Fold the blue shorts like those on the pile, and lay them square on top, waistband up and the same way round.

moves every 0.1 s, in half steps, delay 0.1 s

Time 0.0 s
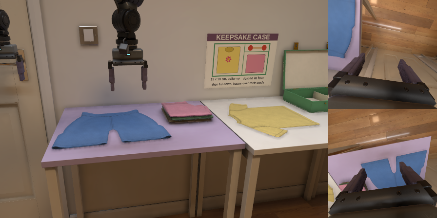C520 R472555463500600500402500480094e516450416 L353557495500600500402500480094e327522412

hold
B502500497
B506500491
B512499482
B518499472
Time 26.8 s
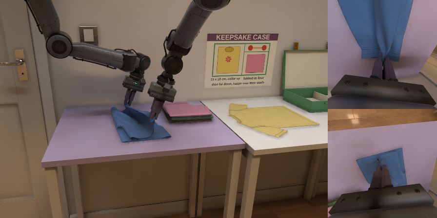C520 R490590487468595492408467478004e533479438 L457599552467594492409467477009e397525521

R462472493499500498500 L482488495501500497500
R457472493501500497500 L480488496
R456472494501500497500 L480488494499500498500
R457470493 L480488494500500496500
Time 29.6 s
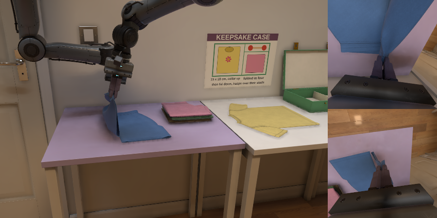C520 R455567479476597494406475477004e531476447 L440590548476597494406475477009e373528516

hold
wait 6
R502508499 L503500501501500502500
R502514499499500503500 L505502502
R502516499 L508502503499500503500
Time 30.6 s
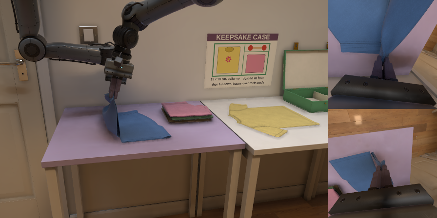C520 R455568479476597494406475477004e531476446 L440590548475597494406474476009e373528516

R504516500500500504500 L507504501
R507514501 L507504501499500503500
R510512502500500504500 L507504501500500504500
R513510505500500504500 L508504503500500504500
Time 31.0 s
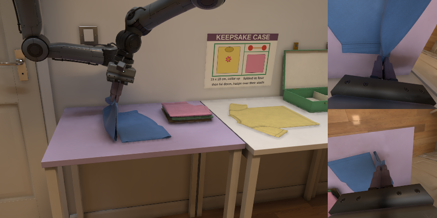C520 R456571479473596493407472477004e531478444 L442591548473596493407472476009e375528517

R520510504498500505500 L508504503499500503500
R521510504499500507500 L510504502499500503500
R522510505499500507500 L510506502500500504500
R522510505499500507500 L510506502500500504500
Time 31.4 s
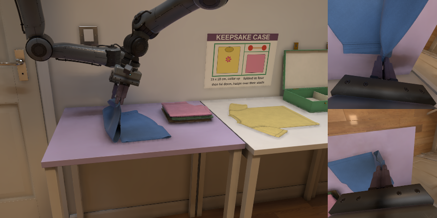C520 R461574480469595492408468477004e532478441 L444592549470595493408470477009e379528518

R522514505499500507500 L508506503500500504500
R522516505499500507500 L510506502499500503500
R522516505499500507500 L510508502497500503500
R522516505497500508500 L510508502498500505500
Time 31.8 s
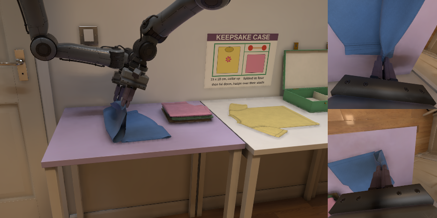C520 R466577482464593491410463477004e533478438 L446594550468594492409467477009e382527520

R522516505497500508500e502496499 L512506503500500504500
R522516505499500507500 L512508501500500504500
R522518505499500507500 L510508502500500504500
R522520505498500510500 L510508502500500504500
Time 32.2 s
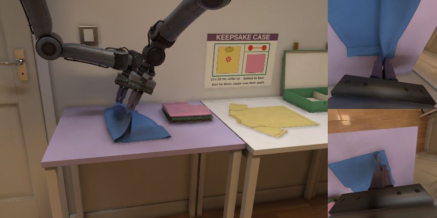C520 R471581483459591490412458478004e533478438 L448595550464593491410463477009e387527521

R522520505498500510500 L511508504500500504500
R524518505499500507500 L512508503497500503500
R522520505499500507500 L510508502498500505500
R522520505499500507500 L510508502498500505500
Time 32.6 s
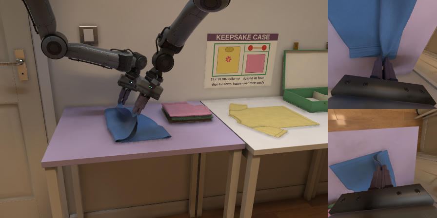C520 R476585484453588488415452479004e533480438 L451597551461591490411460478009e392526522

R522520505499500507500 L508508503499500507500
R522520505497500508500 L510506502499500507500
R522520505498500510500 L510506502498500505500
R522520505498500510500 L510508502498500505500
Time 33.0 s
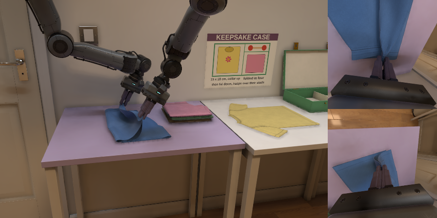C520 R480590485448584487418446479004e531482439 L453599551456589489414455478009e398525523

R521522504499500507500 L508508503499500507500
R520520506499500507500 L510506502499500507500
R520520506497500508500 L509508500498500505500
R520520504497500508500 L508508503498500505500
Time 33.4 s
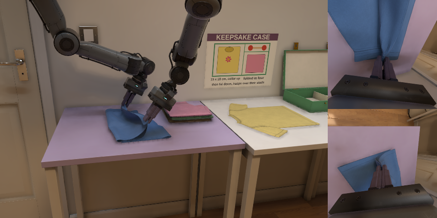C520 R485594487442581486422441480004e528484443 L455601552452587488416450479009e404523524

R519518503499500507500 L506508504499500507500
R519518503499500507500 L510506502501500506500
R520518504499500507500 L509506500500500504500
R517518503497500508500 L506506504498500505500
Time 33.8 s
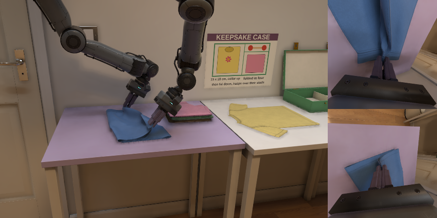C520 R490598487438577484426436481004e524487448 L457602552447584488418446479009e410520525

R517516503498500505500 L508508503
R516516506498500505500 L510506502499500503500
R514516502498500505500 L507506501500500504500
R512516503498500505500 L505506502500500504500
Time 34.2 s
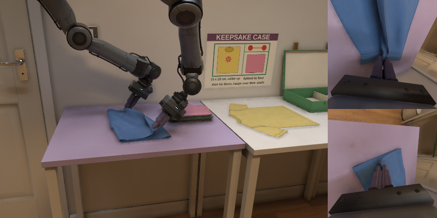C520 R493602488434573483429432482004e517490455 L458604553445582486420443480009e416517526

R517514503500500504500 L507506501499500503500
R515512504500500504500 L505506502499500503500
R514512502 L505506502499500503500
R512510503499502503500 L504506500
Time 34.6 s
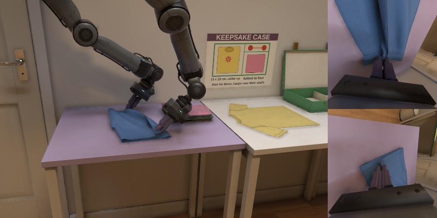C520 R496605489432571483431430483004e507495461 L459605553442581486422441480009e422514527

R510508502500500504500e482514499 L504504500501500502500
R505506502499500503500e493506499
hold
hold
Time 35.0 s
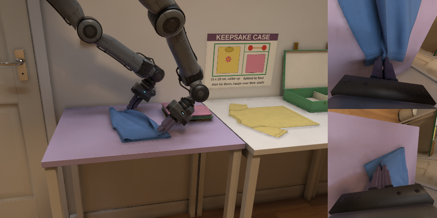C520 R498606490430570482432428483004e503498462 L460606553442580486423440480009e426511528

hold
hold
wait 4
R502498499502500499500 L504502500
R502498499503500497500 L509502500499502498500
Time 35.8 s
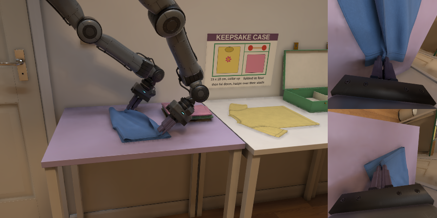C520 R498607490430570483432428483004e503498461 L460606553442580486423440480009e426511528

R504498500500500496500 L512500501499502494500
R503500501500498496510 L508500503499500494505
R498500501502500495500 L501500502
R497496499502500495518 L500496500501500497513
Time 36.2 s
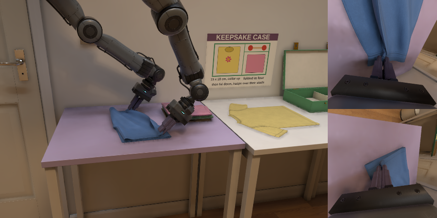C520 R498606490433572483430430482004e505496461 L462606553444582486421442481009e426511528

R497494497501500493500 L497496499502500495500
R492494497501500493526 L493496499502500495521
R495494498501500493500 L493496499
R496494500501500493508 L495496498500500496508
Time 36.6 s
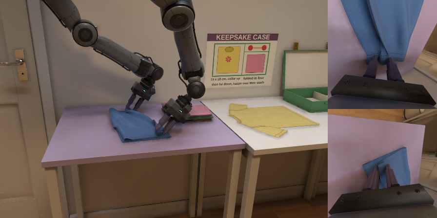C520 R497606489436576484427435482029e512493458 L461606553447584487419445480030e421515527

R493494499501500493500 L495496498502500495500
R495494498501500493507 L493496499502500495506
R496494500501500493500 L495496498500500496500
R496496502503500492500 L495498498500500496500
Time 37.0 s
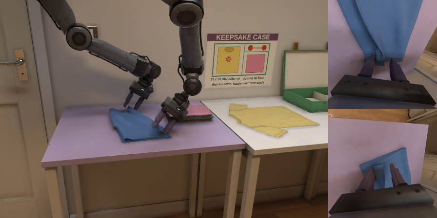C520 R496604489441579485423439481044e518490454 L460605553450586488417448480044e415518525

R497498499503500492500e514502478 L497498499500500496500
R499498498502500495500 L497500499500500496500
R499500498501500497500 L499500503501500497500
hold
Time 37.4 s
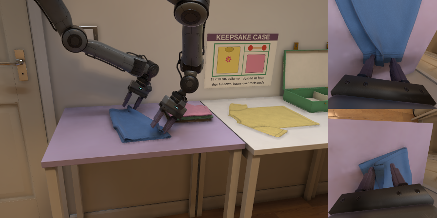C520 R496604489445583487420444480044e521489450 L459604553453587488415451479044e411520524

R498500501
hold
R500500500
hold
R500500500499500498500 L502500499501500497500
R501502502502500495500 L502500499502500495500
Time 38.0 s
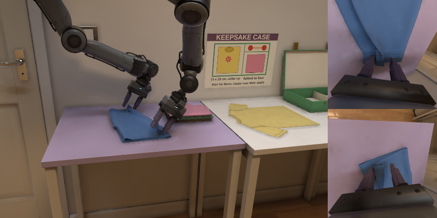C520 R496604489446583487420444480044e521489449 L459604553453587488415452479044e411520524

R503504501503500492500 L500500500501500493500
R504504498502500490500 L503500501501500493500
R503504503501500488500 L505500502503500492500
R503504503501500488500 L507500501502500490500
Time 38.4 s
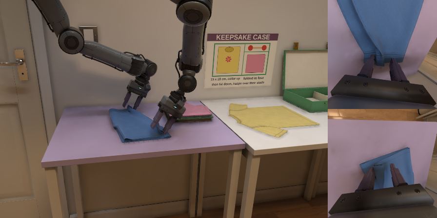C520 R496604489450586488417449479044e523489447 L460604553457590489413456479044e408521523

R503504501502500490500 L505500502502500490500
R504504500503500488500 L507500501504500489500
R504504500503500488500 L509502500503500488500
R505504502503500488500 L510502502503500488500
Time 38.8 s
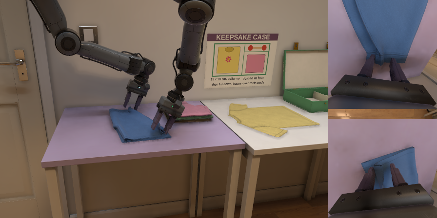C520 R497605489458590489412457478044e524488445 L461604553464593491410463478044e405523522

R508504503502500486500 L512500501503500488500
R509502500504500485500 L514500502503500488500
R509502500504500485500 L514500502502500486500
R510502502504500485500 L516500502502500486500
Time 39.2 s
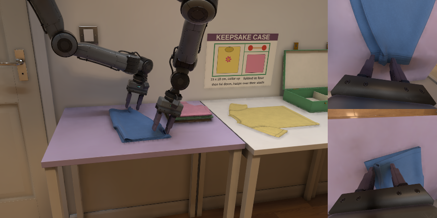C520 R499606490468594492409467477044e526487443 L464604554473596494407473477044e402524519

R511502506503500483500 L520500504504500485500
R520500504503500483500 L523500507504500485500
R527500506503500483500 L526500508503500488500
R534500507503500483500e504488505 L532500508503500488500
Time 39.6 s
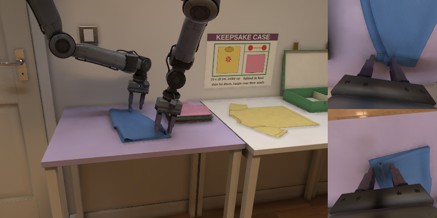C520 R501606491480598495405479476044e527486442 L468604555484599496404484476044e401525516

R537500510504500485500 L536498508503500488500
R540498511504500489500 L536496508502500490500
R542498510502500490500 L532492508503500492500
R540494511502500490500 L526486504503500492500
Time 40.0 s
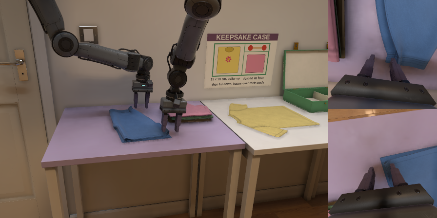C520 R511606493491600498403491476044e528484443 L476604557493600498403493476044e406523515

R530490508501500493500 L518478501501500493500
R524482505501500493500 L514470498499500494500
R517472503 L512464497500500496500
R512462503502500495500 L506466495501500497500
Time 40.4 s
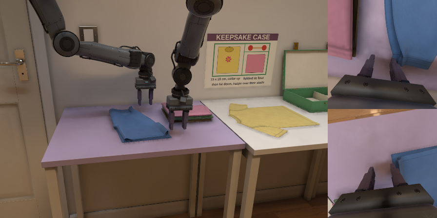C520 R517604494497600499403496476044e529482443 L480599557498600499403498476044e405524514

R510460502 L503470492501500497500
R504462500501500497500e515474495 L500472491
R500466500499500498500 L500472489
R499468498 L500472491
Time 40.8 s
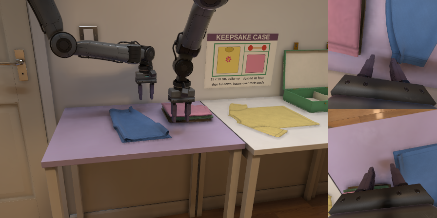C520 R519595495500600500403500476044e533477441 L481592555500600500403500476044e403524514

R497470497 L498474490
R494470496 L497476488
R494472496 L496478486
R493474494 L496480486
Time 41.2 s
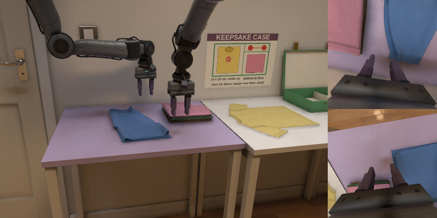C520 R518588494500600500403500476044e535473439 L481586553500600500403500476044e400525514

R490474493 L494480487
R491476495 L493480485
R490478493 L493482485
R489478494 L493484485
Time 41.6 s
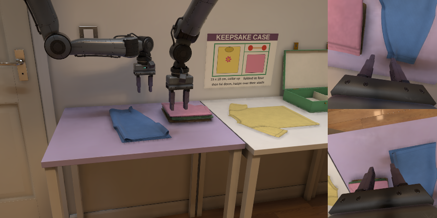C520 R516583493500600500403500476044e537470437 L479582550500600500403500476044e398526515

R489480494 L492486488
R490482493e505486498 L492486488
R491488495 L495490489
R495494498 L498496496
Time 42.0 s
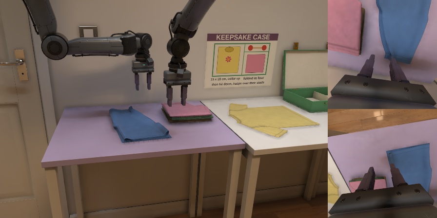C520 R514578492500600500403500476044e538467436 L478578547500600500403500476044e395526515

hold
hold
hold
B500498502
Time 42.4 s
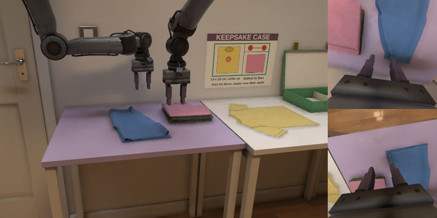C520 R513577491500600500403500476044e538467436 L478578547500600500403500476044e395526516

B500494509
B501488518
B503481527
B504474535
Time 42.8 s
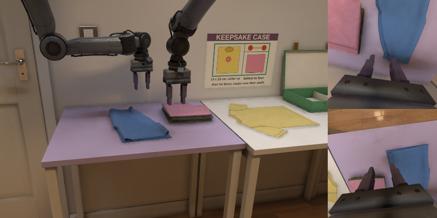C520 R514578493500600500404500472044e541467437 L476578547500600500404500472044e395526513

B505468544
B506462552
B507458558
B508454564
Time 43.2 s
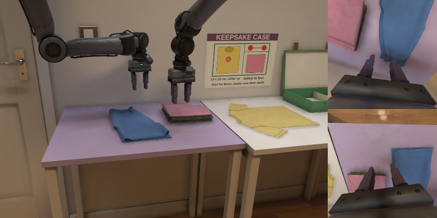C520 R519578497500600499409500459044e552467445 L474578545500600500409500459044e398526502

B509450569
B510447574
B510445577
L500500500 B511444579
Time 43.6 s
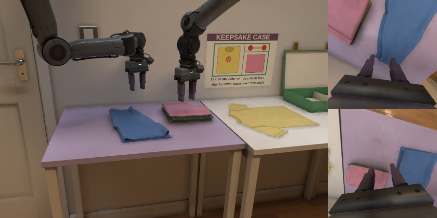C520 R526577506500600499420500440044e568467462 L471578543500600500420500440044e406526484

B511443580
B511444579
B510444578
B510446576
